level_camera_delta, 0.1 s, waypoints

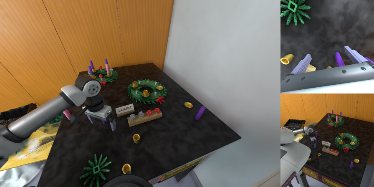R -182 408 278, -1 100 -1, -94 -1 33, 110. Base. Head -18 38. Camera 471, 0 62 79, 100 0 0

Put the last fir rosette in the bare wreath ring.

R500500500500500500500 B436516500 E503499
